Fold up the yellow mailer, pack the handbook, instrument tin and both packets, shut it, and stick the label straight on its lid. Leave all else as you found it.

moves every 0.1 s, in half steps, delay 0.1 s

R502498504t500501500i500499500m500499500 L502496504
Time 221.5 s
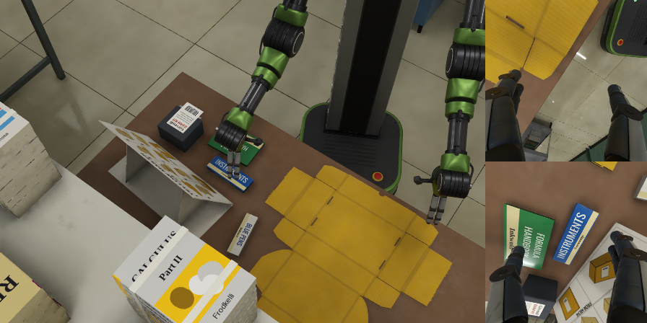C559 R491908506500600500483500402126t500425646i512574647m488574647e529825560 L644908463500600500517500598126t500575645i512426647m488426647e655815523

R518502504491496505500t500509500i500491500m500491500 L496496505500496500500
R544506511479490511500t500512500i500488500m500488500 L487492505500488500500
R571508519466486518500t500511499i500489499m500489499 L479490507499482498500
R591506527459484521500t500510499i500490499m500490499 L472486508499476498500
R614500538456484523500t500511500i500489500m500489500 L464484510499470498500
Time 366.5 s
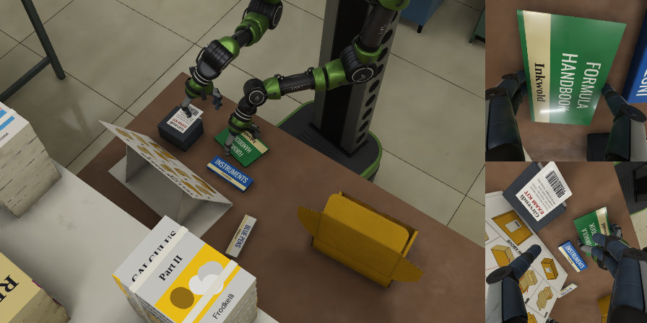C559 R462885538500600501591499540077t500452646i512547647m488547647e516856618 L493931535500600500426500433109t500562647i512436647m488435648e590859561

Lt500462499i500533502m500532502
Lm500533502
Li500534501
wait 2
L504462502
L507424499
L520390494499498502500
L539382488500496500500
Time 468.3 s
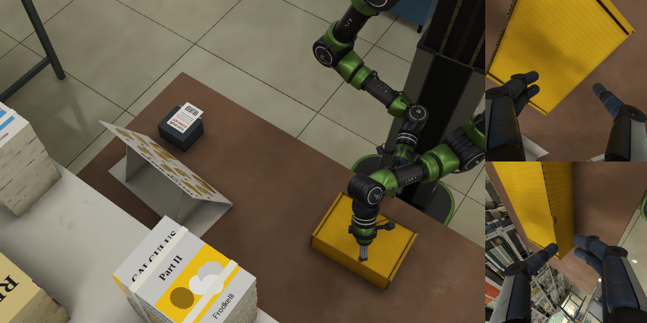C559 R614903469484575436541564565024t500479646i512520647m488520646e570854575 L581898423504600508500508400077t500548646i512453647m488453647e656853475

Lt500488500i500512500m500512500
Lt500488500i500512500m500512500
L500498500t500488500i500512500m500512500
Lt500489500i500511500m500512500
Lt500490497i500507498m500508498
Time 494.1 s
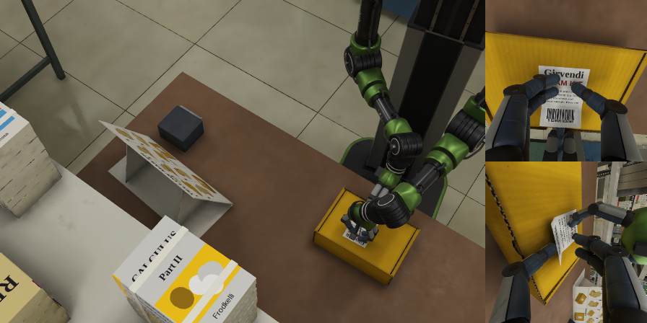C559 R594905453451555432468417455026t500478645i512521647m488521647e593860566 L583911437499600499417499555017t500516643i512483645m488482645e659849488

Rt500498502
Rt500497502 L504522501
hold
hold
hold
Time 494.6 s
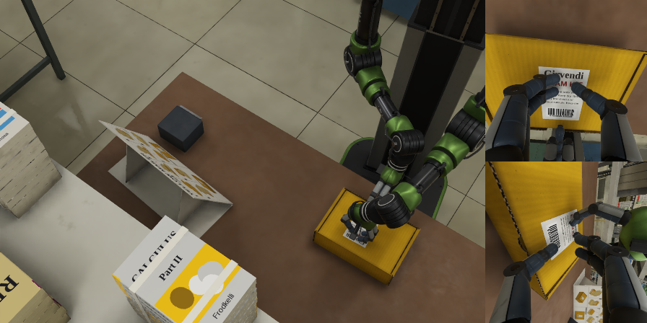C559 R596905455451556433467417455025t500479645i512521647m488521647e593860567 L583911437499600499417499555017t500516643i512483645m488482645e658848488

R499502498
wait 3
R516496520 L506516500
R534492544 L506510498
R550486565 L502508491
R554480572 L499508488
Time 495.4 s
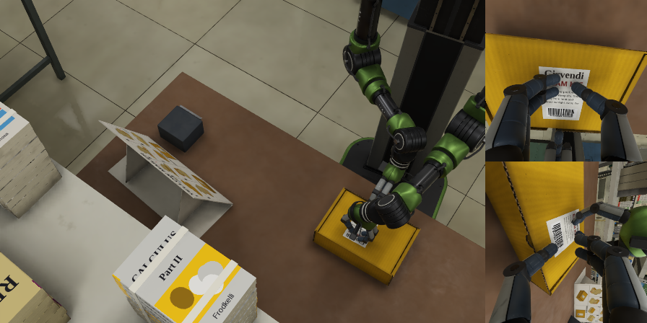C559 R598904458451556433467417455025t500478645i512521647m488521647e593860569 L583911437499600500417499556017t500517643i512483645m488482645e659848488

R555472574 L506508500
R550466573500502500500 L519508522
R542460573 L531510541
R529458579 L540510557501502498500
R509458583 L543510562
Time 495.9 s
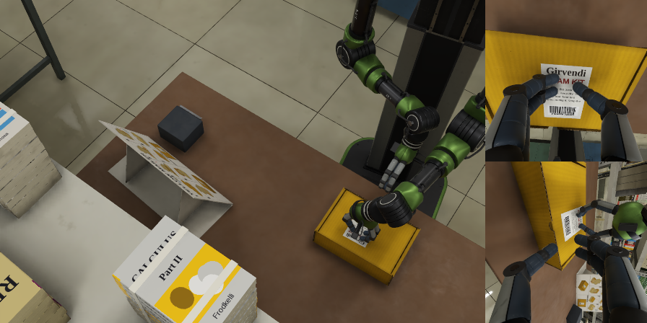C559 R608898472451556433467417455025t500478645i512521647m488521647e589860577 L584911438499600499417499555021t500519644i512481645m488480646e660850489

R487460585 L544510564
R471462581 L543510561
R463466575 L539510555
R470476555 L528510540
hold
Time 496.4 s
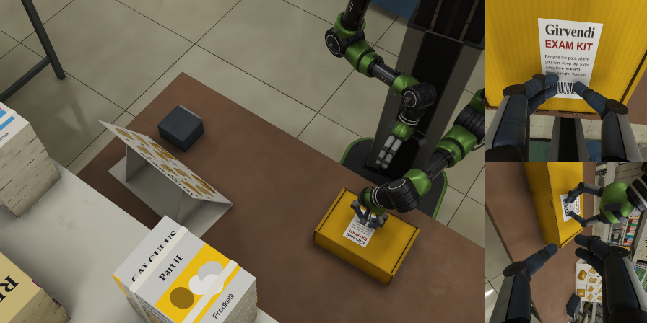C559 R605891488451556433467417455025t500478645i512521647m488521647e581858588 L592911449499600499417500556022t500519645i512481646m488480646e669855499

L510508514
hold
hold
hold
hold
L506508505
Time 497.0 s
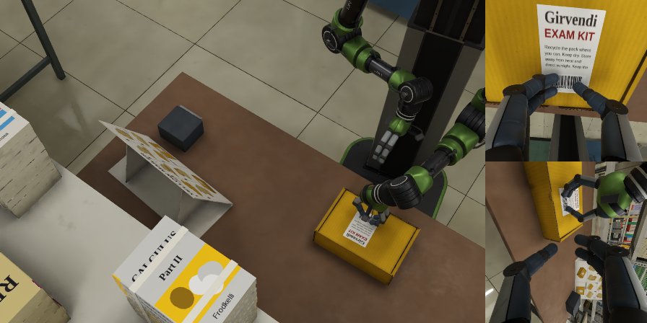C559 R604890491451556433467417455025t500478645i512521647m488521647e578857591 L593911451499600499417500556022t500519645i512481646m488480646e671856501

R503500503
R504500505
hold
hold
hold
hold
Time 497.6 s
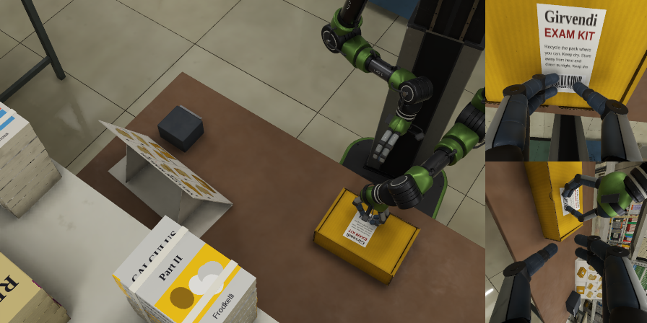C559 R604890491451556433467417455025t500478645i512521647m488521647e578857591 L593911451499600500417500556022t500519645i512481646m488480646e671856501

Rt500492500i500508500m500508500 L505468503t500503501i500498501m500498501
Rt500487500i500512500m500512500 L508428500t500508501i500493501m500494501
Rt500489500 L520392490t500512501i500489501m500490501
L537382483t500512500i500488500m500489500
L560390476i500492500
L578400473
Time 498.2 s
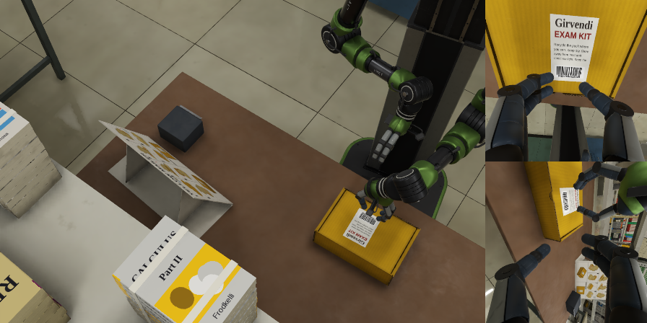C559 R604890491451556433467417455048t500466646i512532647m488532647e578857591 L595898450500600500417500556042t500530646i512471647m488471647e671856500

L589408470
L589416470
L567440479
L540466488
hold
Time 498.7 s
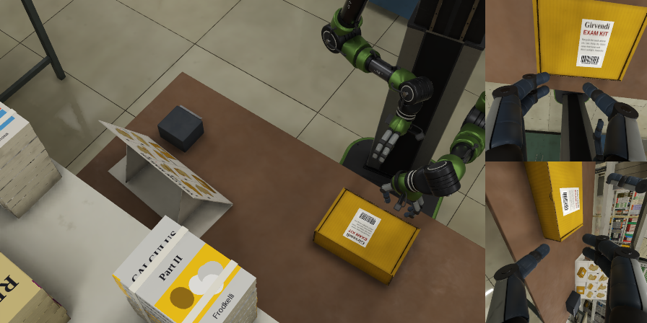C559 R604890491451556433467417455050t500466646i512533647m488533647e578857591 L611880444499600500417499556050t500534646i512467647m488467647e674856499

R501498502
hold
hold
hold
hold
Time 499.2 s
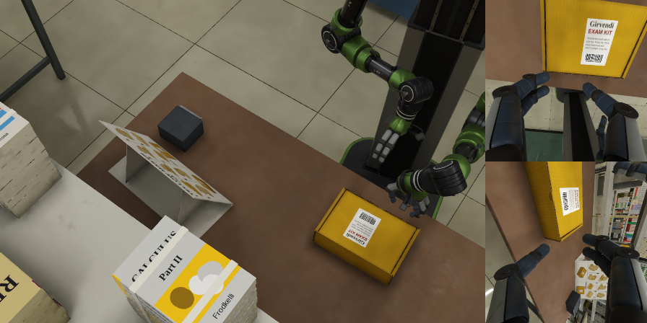C559 R604889491451556433467417455050t500466646i512533647m488533647e578857591 L613879444500600500417500556050t500534646i512467647m488467647e675856498

hold
hold
hold
hold
hold
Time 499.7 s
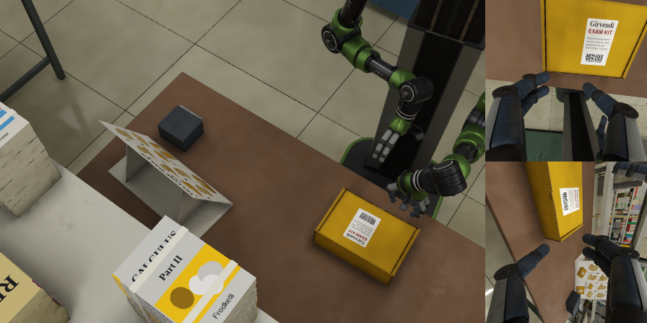C559 R604889491451556433467417455050t500466646i512533647m488533647e578857591 L613879444500600500417500556050t500534646i512467647m488467647e675856498

done
